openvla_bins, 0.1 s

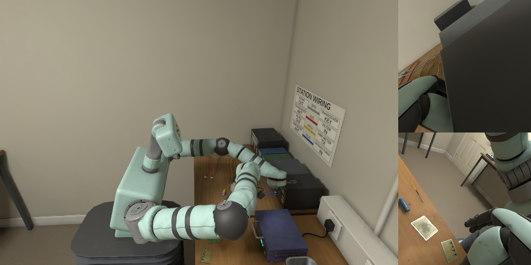R 113 337 817, 10 96 27, -93 18 -31, 81, tips 13 -10 103, 18 89 104, 3 90 105. L 390 311 1144, 24 87 43, 12 42 -90, 8, tips 16 -28 104, 21 -49 106, 5 -49 105. Base. Camera 822, -4 -91 -42

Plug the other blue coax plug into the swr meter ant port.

128 128 128 128 128 128 255 128 128 128 128 128 128 128 128 128 128 128 128 128 128 128 0 128 134 132 129 125 129 128 126 129 128 128 128
